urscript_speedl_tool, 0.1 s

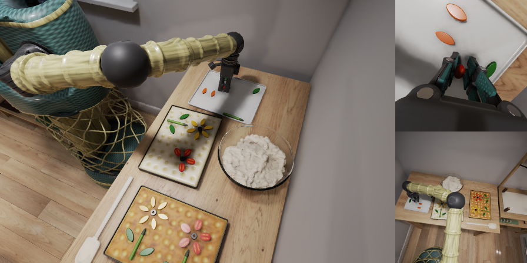R 97 778 780, -8 100 2, 22 0 97, 21. Camera 802, -3 83 56, 100 4 0

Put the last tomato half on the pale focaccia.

speedl(in_tool([0.004, 0.002, -0.049, 0.00, 0.00, 0.00]), a=5)
rq_move(210)
